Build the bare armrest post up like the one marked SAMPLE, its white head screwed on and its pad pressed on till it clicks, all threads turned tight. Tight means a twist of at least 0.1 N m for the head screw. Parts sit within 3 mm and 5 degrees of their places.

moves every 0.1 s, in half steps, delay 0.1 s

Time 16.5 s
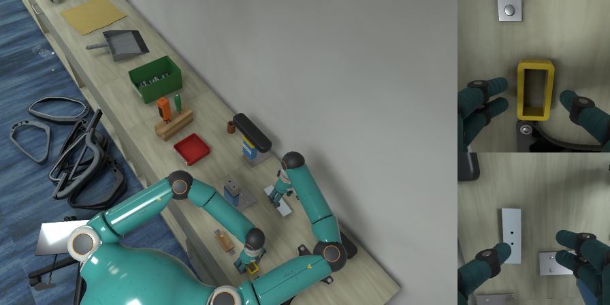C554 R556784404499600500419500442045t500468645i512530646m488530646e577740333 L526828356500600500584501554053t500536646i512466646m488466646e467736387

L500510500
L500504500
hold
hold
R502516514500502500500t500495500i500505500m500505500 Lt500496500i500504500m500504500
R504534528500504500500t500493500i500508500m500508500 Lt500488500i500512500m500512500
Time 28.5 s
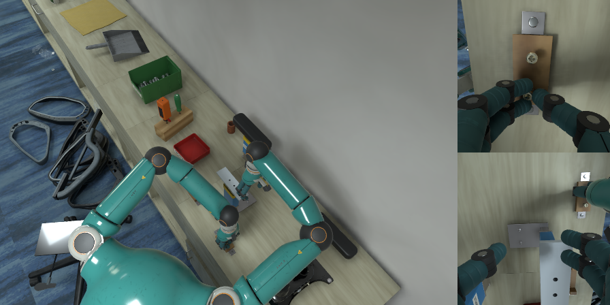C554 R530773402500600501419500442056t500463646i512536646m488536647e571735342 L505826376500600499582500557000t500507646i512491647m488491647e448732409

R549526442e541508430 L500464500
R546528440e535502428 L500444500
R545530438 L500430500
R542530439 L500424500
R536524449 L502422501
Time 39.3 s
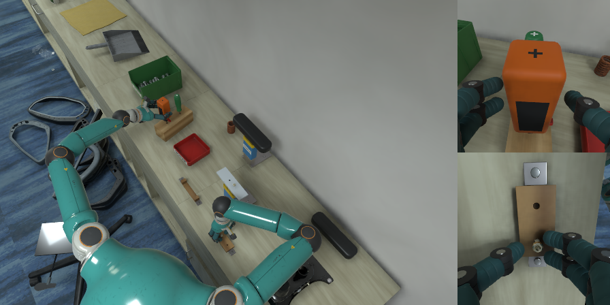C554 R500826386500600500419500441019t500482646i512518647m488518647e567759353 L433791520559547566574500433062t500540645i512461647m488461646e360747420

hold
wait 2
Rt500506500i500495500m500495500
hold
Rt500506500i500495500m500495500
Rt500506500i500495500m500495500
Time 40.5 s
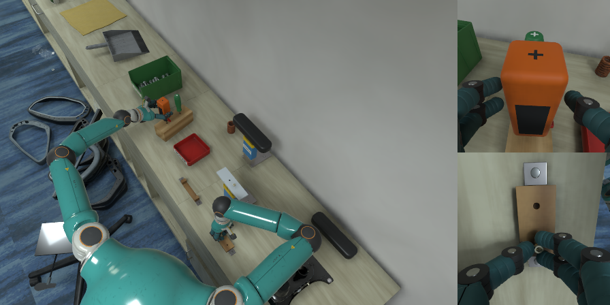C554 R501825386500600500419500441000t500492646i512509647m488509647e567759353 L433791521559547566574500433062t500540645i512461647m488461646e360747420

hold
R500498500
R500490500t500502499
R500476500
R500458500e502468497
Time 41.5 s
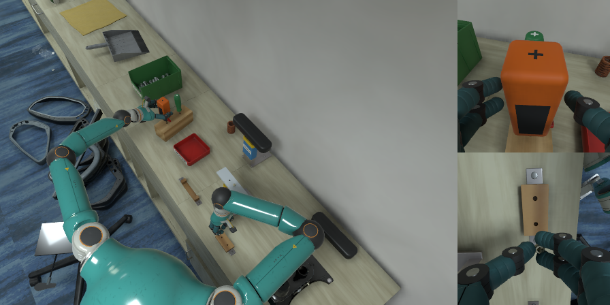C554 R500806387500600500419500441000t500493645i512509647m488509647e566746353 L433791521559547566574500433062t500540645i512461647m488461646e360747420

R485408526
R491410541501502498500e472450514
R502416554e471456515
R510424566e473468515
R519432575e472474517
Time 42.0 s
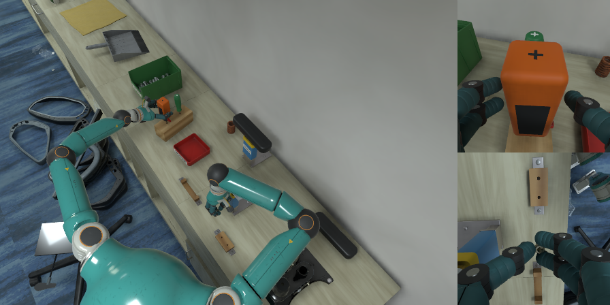C554 R498782397500600500419500442000t500493645i512509647m488509647e559735357 L433791521559547566574500433062t500540645i512461647m488461646e360747420

R523438578e467476520
R527444581e464476521
R530456583e460472520
R532468587e455474523
R527494573e465492519
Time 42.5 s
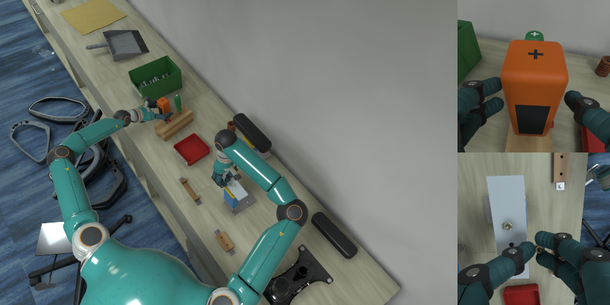C554 R505767418500600499419499442000t500493645i512509647m488509647e548728363 L433791521559547566574500433062t500540645i512461647m488461646e360747420

R517526543e485508513
R508536519
R502520507
hold
hold
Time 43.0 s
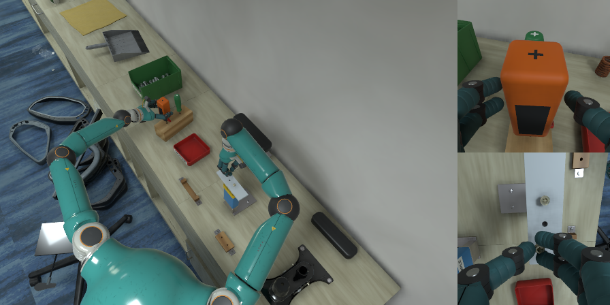C554 R508771427500600500419500442000t500493645i512509647m488509647e546730365 L433791521559547566574500433062t500540645i512461647m488461646e360747420

hold
R501504488 Lt500492500i500508500m500508500
R501510478 Lt500488500i500512500m500512500
R501510478 Lt500488500i500512500m500512500
R502508484 Lt500488500i500511500m500512500
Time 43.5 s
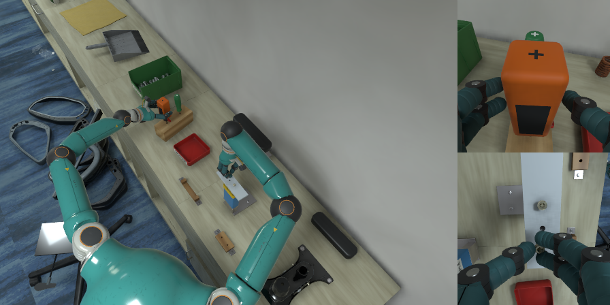C554 R508773424500600500419500442000t500493645i512509647m488509647e549731363 L433791521559547566574500433047t500533645i512468647m488468647e360747420

R502504491 Lt500492498i500506499m500506499
Lt500483494i500513496m500513496
Lt500471487i500522492m500522492
R500500500 Lt500469486i500524491m500524491
Lt500467485i500526490m500527490
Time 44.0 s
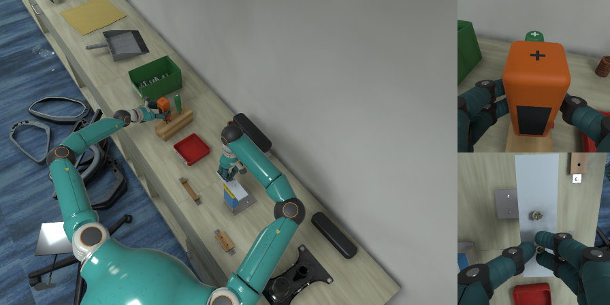C554 R508773422500600500419500442000t500493645i512509647m488509647e550731363 L433792521559547566574500433036t500526645i512474646m488473646e360747420

Lt500468486i500526491
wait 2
R500504500
R498508499
R497506498
R497502498
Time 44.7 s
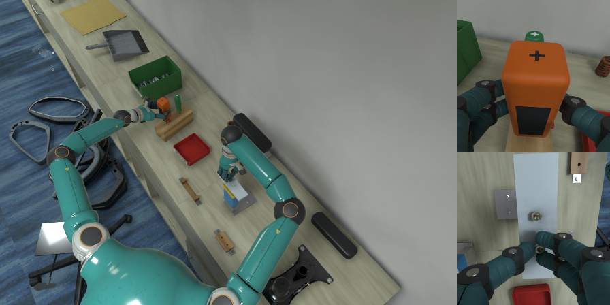C554 R508774422500600500419500442000t500493645i512509647m488509647e550732363 L433792521559547566574500433036t500526645i512474646m488473646e360747420

R500500500
R503500502
R505500504
R503500502
hold
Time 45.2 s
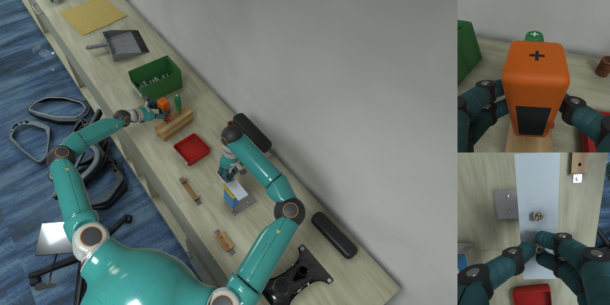C554 R508774422500600500419500442000t500493645i512509647m488509647e550732363 L433792521559547566574500433036t500526645i512474646m488473646e360747420

R497502498
R495502496
R495500496
R498500499
R503500502
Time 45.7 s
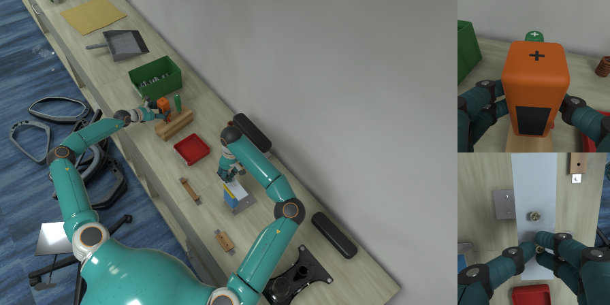C554 R507775422500600500419500442000t500493645i512509647m488509647e550732363 L433792521559547566574500433036t500526645i512474646m488473646e360747420

R505500504
R505500504
R500502500
hold
R497504498
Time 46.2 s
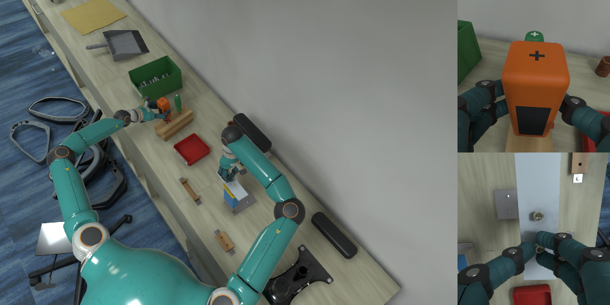C554 R508775422500600500419500442000t500493645i512509647m488509647e550732363 L433792521559547566574500433036t500526645i512474646m488473646e360747420

R498506499
hold
hold
hold
Rt500498500i500502500m500502500 L500482500
Rt500483502i500516502m500516502 L500464500
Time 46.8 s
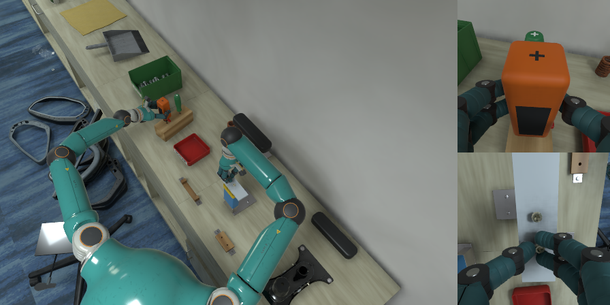C554 R508776422500600500419500442000t500493645i512509647m488509647e550733363 L433791521559547566574500433036t500526645i512474646m488473646e360747420

Rt500467501i500531501m500531501 L500446500
Rt500464500i500527501m500527501 L498442499
Rt500473498i500525498m500525498 L500438500
R500496500i500514498 L500440500
R503476500t500495499 L501440498
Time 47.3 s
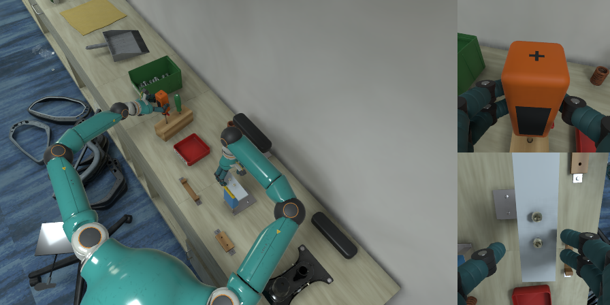C554 R508776422500600500419500442068t500456646i512540648m488541648e550732363 L433778521559547566574500433036t500526645i512474646m488473646e360741419

R504452498500504500500 L502440497
R515444497503518500500i500501500m500501500 L506438492500502500500
R529452495503530500500 L510438487e504472495
R538472494502536501500 L516440479500504500500e500468490
R540494493502538501500 L523444470500504500500e497474490
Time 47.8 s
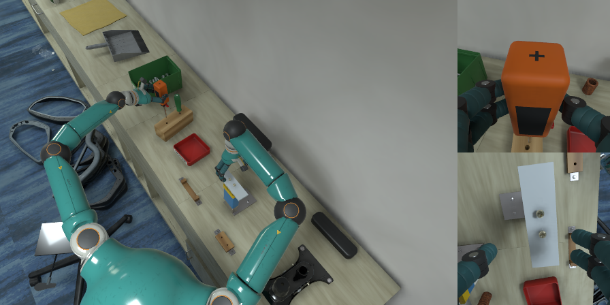C554 R512764422500600501411501455076t500453645i512546647m488546647e551727360 L434762519560547565574500432036t500526645i512474646m488473646e360734417

R540510493500538500500 L528454461500506500500e493480490
R539514492500538500500 L535460454500508500500
R539516492503540500500 L540468448500508500500
R540520493503540500500e525502477 L545476441500508500500
R540518493503538500500 L546480440500508500500
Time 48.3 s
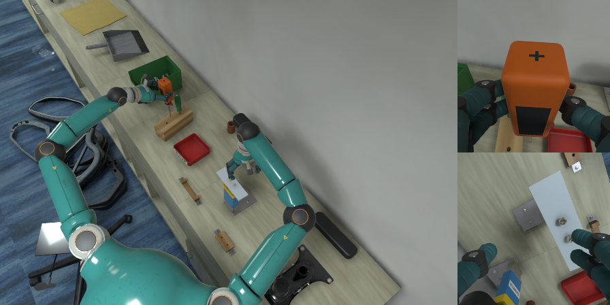C554 R523767420500600503401500490076t500453645i512546647m488546647e558728354 L443752507564547561569500428036t500526645i512474646m488473646e358729414

R538516494502538501500 L546482440500510500500
R539520492500538500500 L545486441500510500500
R540520493501538498500 L546484440500510500500
R540518493503538500500 L546482440500510500500
R539518492503540500500 L546482440500510500500
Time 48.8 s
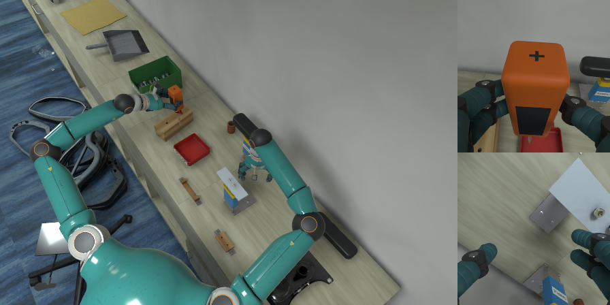C554 R534772418501600504403500525076t500453645i512546647m488546647e564730349 L456747491568547556563500422035t500526645i512474646m488474646e357727412

R539518492501540498500 L546482440500508500500e506482495
R538518494501538498500e513500483 L546484440500508500500e509478494
R538518494501538498500e513502483 L546484440500510500500
R539516492503538500500e513500483 L546484440498510499500
R539518492501538498500 L546484440498510499500
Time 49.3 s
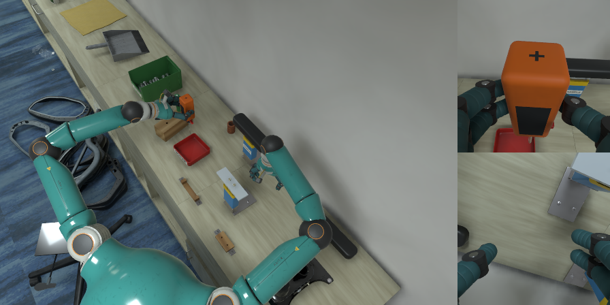C554 R544777416504600504419501558076t500453645i512546647m488546647e568731344 L468743475573547550557500418035t500526645i512474646m488474646e360722411

R538518494501538498500 L545484438500510500500
R539518495501538498500 L545482438500510500500
R540520493501540498500 L546484440500508500500
R540520493501540498500 L546484440500508500500
R539518492501538498500 L546482440500510500500
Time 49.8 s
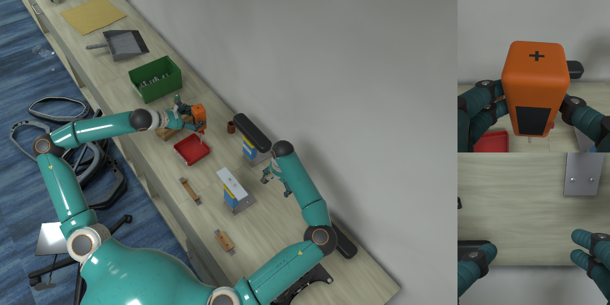C554 R555782415506600504445500584076t500453645i512546647m488546647e571733341 L480739458577547544550500413035t500526645i512474646m488474646e365718412

R538518494501538498500 L545482441500510500500e527478501
R539518495501538498500 L545484441500510500500e530476500
R540518493501538498500 L546484440500510500500e531476499
R539518492500538497500 L545484438500508500500e532486504
R539520492500540497500 L545484438500508500500e536494509
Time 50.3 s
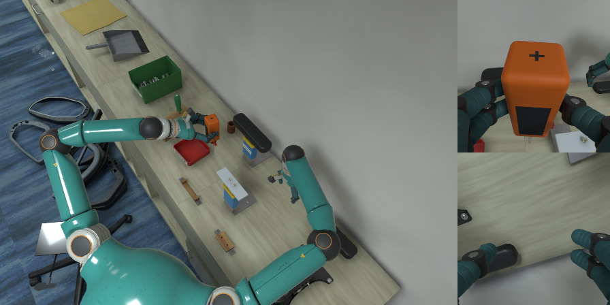C554 R565787413508600502478500598076t500453645i512546647m488546647e573735338 L493735442580547537542500409035t500526645i512474646m488473646e373713413

R538518494500540497500 L545484441500510500500
R539518495500538497500 L545484441500510500500
R539518495500538497500 L546482440500508500500
R539518492501538498500 L547488438500508500500
R539518492501538498500e502502497 L545494441500510500500
